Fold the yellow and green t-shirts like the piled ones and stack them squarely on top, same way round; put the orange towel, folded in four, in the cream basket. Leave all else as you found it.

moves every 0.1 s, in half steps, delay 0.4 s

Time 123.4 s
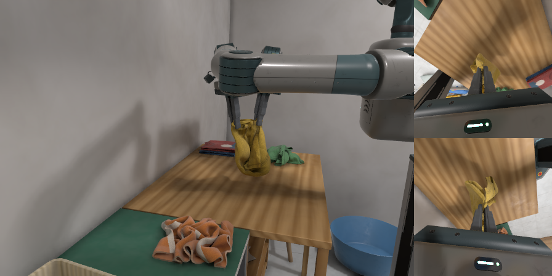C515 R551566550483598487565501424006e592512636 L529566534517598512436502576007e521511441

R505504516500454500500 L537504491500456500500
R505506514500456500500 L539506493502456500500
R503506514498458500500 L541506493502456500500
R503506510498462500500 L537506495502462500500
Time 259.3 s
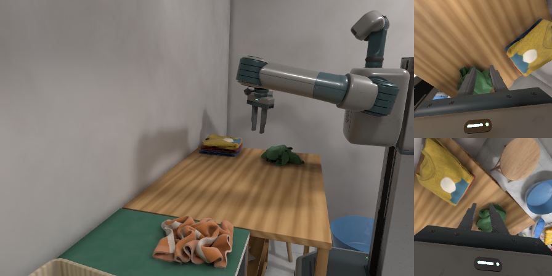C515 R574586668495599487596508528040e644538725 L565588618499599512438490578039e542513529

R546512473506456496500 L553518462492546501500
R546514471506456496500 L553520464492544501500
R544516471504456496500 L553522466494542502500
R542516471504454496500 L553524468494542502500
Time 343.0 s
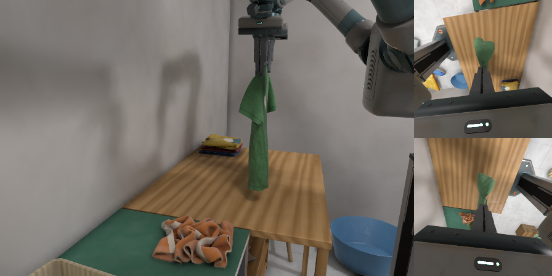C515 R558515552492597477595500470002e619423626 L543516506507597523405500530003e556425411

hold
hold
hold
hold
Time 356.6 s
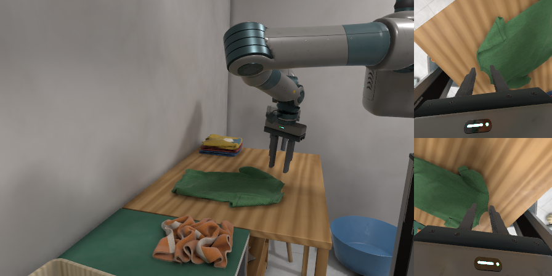C515 R573592561488599490598513511038e596490642 L564595509496599514426488566044e524498432

R404448547508460501500e501456490 L482458557490538503500
R402452547508460501500e493466483 L481458559492538501500e509450563
R398454544508460503500e487476481 L481460561492540501500
R398458544508460503500e483488481 L481460563492540501500
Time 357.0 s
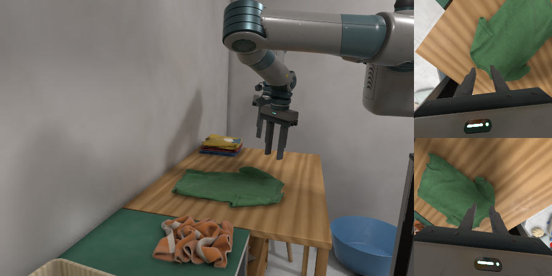C515 R559582568490599493593512534038e597476641 L560587516497600508442491581044e523485444

R399462540506462502500e479496480 L485462563492542501500
R403466535506464502500 L487462565494544502500
R406470529506464502500 L489464565494544500500
R408472523506466502500 L489464565494544500500
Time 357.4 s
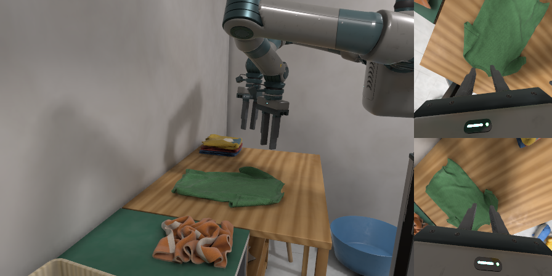C515 R543575576491599494583511554038e597470640 L557580526497600504461495592044e524476454

R410474519506466504500 L491466567494544498500
R413476515506468504500 L493466568494544500500
R413478511508470507500 L495468570496544498500
R413478505508470507500 L497470570496544500500
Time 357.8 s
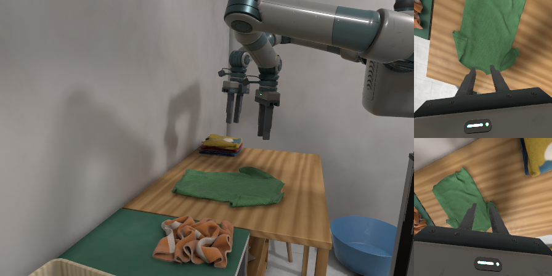C515 R527570582491600495570509571038e594469636 L555575537497600500485500599044e526472464

R414480501508472507500e456512450 L499472572496546498500
R416484498506474506500 L501474572496546498500
R416486496506474506500 L500474574498544498500
R418488492505476508500 L502476574498544498500
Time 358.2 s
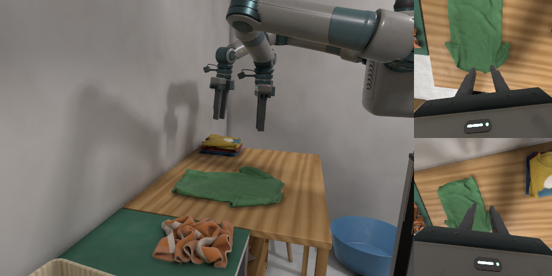C515 R515567585491600496558508581038e589472631 L553570546498600497506503600044e529471474

R431490491506480506500 L503482564498538498500
R447494490506486506500 L504486552500530498500
R466496493504492504500 L502492530500518500500
hold
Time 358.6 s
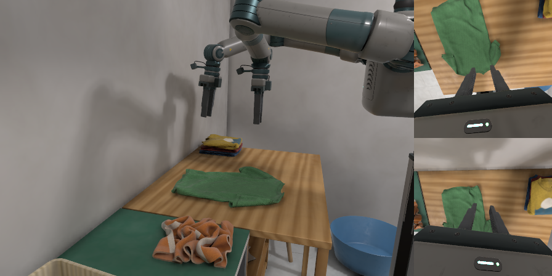C515 R499564585488599498543507590038e582474624 L553565560499600495534505594044e532471484

R496496496502498502500
hold
hold
R502498498 L502498498
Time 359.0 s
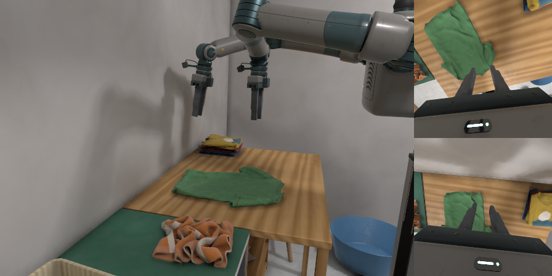C515 R490563584486599499535506593038e577476618 L553564568499600494549505587044e535473492

hold
hold
L502496496
hold
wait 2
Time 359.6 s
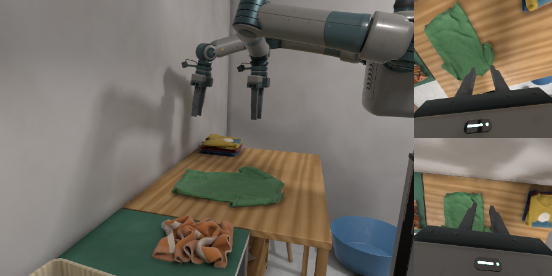C515 R490563584485599499535506594038e577476617 L553564569499600495549505587044e535473492

hold
R502504498e494512494 L500506496e500506500
R502516498e494524494 L500518496e500518500
R502532496e494540494 L502534496e500534500
R500548496e494554494 L502548498e500552502
R500560496e494562494 L502560498e498562502
R500556498e494560494 L500556498e498560502
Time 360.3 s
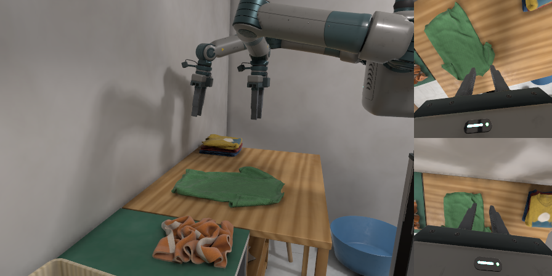C515 R490563584485599499535506594038e577476617 L553563569499600495549505587044e535473492

R502550498e496556496 L502550498e498554500
R502544498e496552496 L502544498e500550500
R504544498e496554496 L502544496e500550500
R502546498e496556496 L502548496e500554498
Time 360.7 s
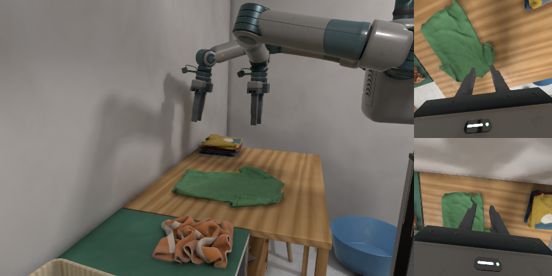C515 R490569584485599499535506594038e576483617 L553569568499600495549505587044e535479492

R502550498e496560496 L500550496e498558498
R502548498e496558496 L500550498e498556498
R502550496e496558496 L500550498e498556500
R502546496e496554494 L502546498e500552500
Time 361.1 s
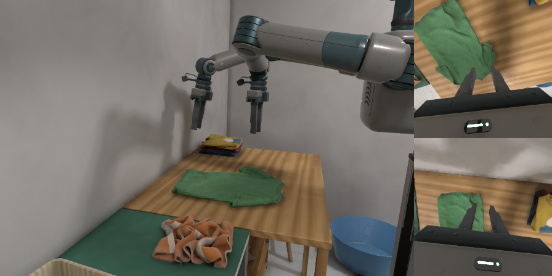C515 R490578584485599499535506594038e576491617 L553578569499600495549505587044e535487492

R502548496e496558494 L502548498e500556500
R502552498e496562494 L502552498e500560500
R502554498e496566496 L502554498e498562498
R500550498e496560496 L500550498e498558498
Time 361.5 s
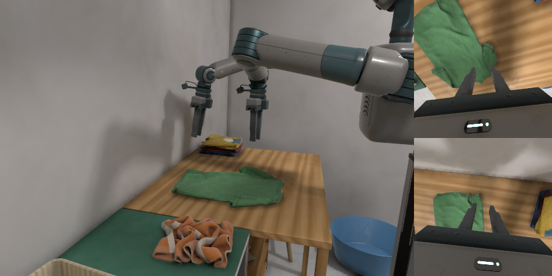C515 R490587584485599499535506594038e576499617 L553587568499600495549505587044e535495492

R500538498e496552496 L500538498e500548498
R502522498 L500522496e500534498
L502510496e500520498
hold
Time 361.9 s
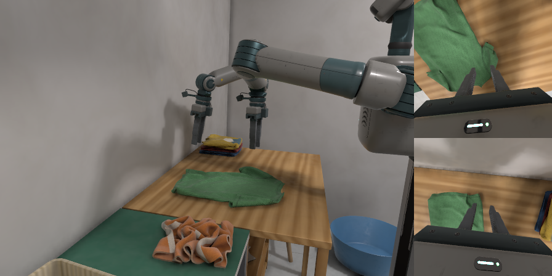C515 R490595584485599499535506594038e576507617 L553596569499600495549505587044e535504492

hold
L502500498
hold
hold
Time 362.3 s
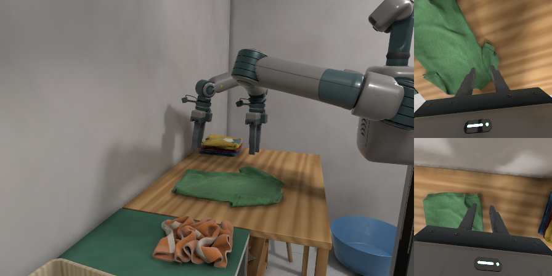C515 R490601584485599499535506594038e577513617 L553601568498600495549505587044e535509492

R498504494500494500500 L505504508500494500503
R495512492500486498500 L508510523500488500500
R491526489502476498500 L513524541500478502500
R487540487502468496500 L514536553500472502500
R487554487502466496500 L516548555500470504500
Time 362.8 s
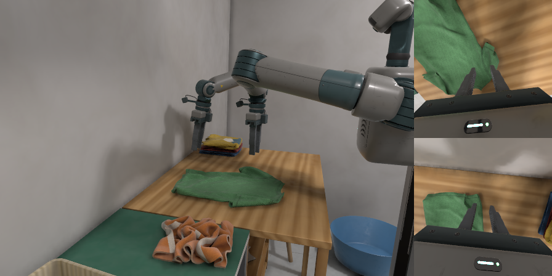C515 R490601584485599499535506594038e577514617 L553601568499600495549505587044e535510492

R487562489502468498500 L516558551500472504500
R493572489502478498500 L513568535500480502500
R496574494502486500500 L508574521500486502500
R498568496 L503568508
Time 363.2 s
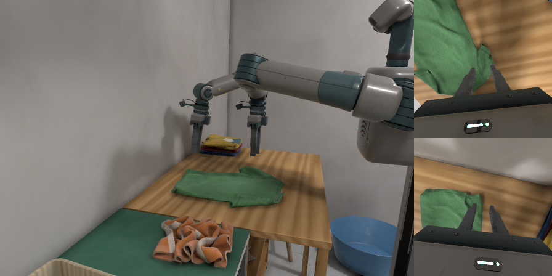C515 R488605582487599498522505597038e575517615 L555605575499600494538506592047e538512498

R500556496 L502554502
R502534496 L502534498
hold
hold
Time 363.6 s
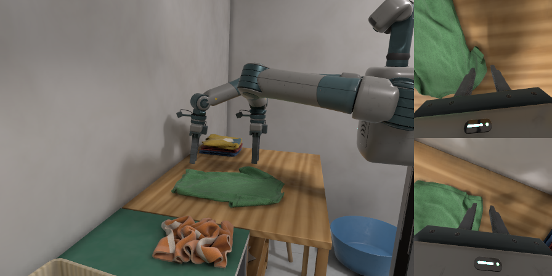C515 R487617581488599497510504599038e572525612 L556616581498600493527507596047e541520506

hold
hold
hold
hold
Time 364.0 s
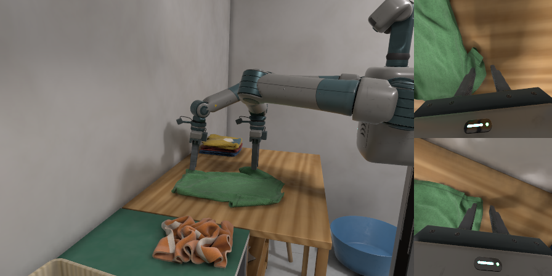C515 R486623581488599497509504599038e571530611 L556622581498600493527507596047e542525507

R498510500 L500512498
R498520502 L500526500
R498520502 L500526500
L500516500
R500502498
hold
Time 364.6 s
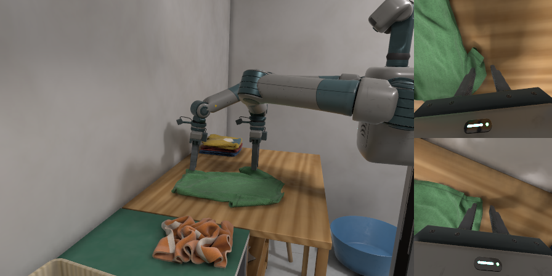C515 R486623581488599497509504599038e571530611 L556623581498600493527507596047e542525507

hold
hold
hold
R502498498
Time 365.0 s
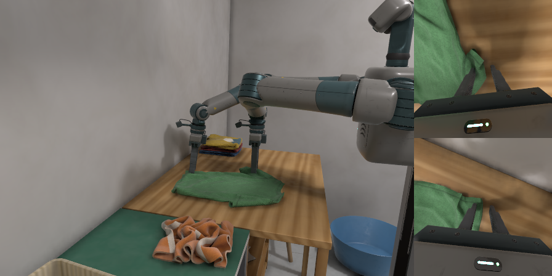C515 R486626582488599497509504599038e571532610 L556626582498600493527507596047e542527508

R502500498 L500500496
R502502498 L500502496
R502506498 L500506496
R500506498 L502506498
R500506498 L502506498
R500504498 L502504498
L500504498
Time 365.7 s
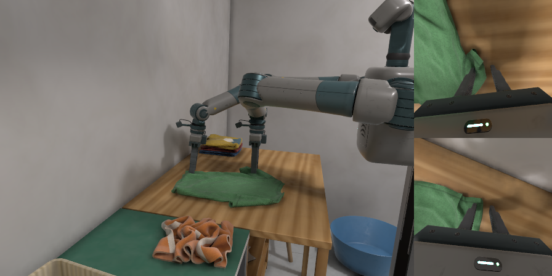C515 R486626582488599497509504599038e571533610 L556626581498600493527507596047e542528508

R502502498 L500506498
R502504498
hold
hold
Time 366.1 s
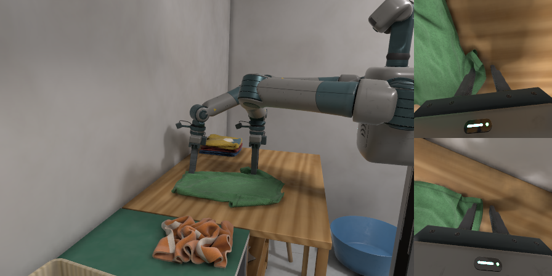C515 R486627582488599497509504599038e571533610 L556627581498600493527507596047e542528508

hold
R500504498500500500489 L500504496500500500481
R500504494 L499504492
R501504492 L497502486
L499502488502500498497
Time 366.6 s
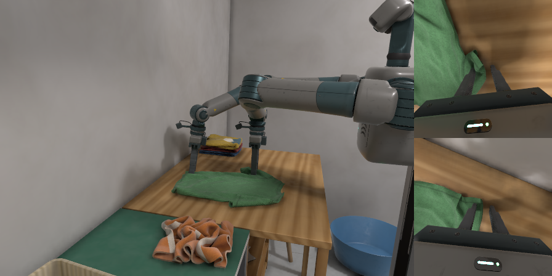C515 R486627582488599497509504599038e571534610 L556628581498600493527507596046e542529508

L499502488502500498490
hold
L500504496500500500510
hold
